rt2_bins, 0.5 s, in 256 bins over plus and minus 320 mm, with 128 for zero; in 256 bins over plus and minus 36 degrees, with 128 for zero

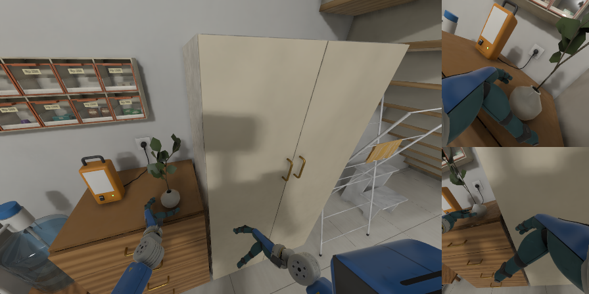R 398 -182 893, 25 80 -55, 96 -30 0, 96, tips 15 -12 123, 21 106 124, 4 106 125. L 657 75 922, 74 -63 -23, -65 -76 0, 96, tips 15 24 116, 21 -118 117, 4 -118 118. Base. Head -18 30. Camera 139 -28 1497, 82 -27 -50, -31 -95 0

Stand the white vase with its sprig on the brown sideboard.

0 128 128 128 128 128 128 0 128 128 128 128 128 128 128 128 128 93 125 141 128 128 128 0 128 128 128 128 128 128 128 128 128 128 128 128 128 128
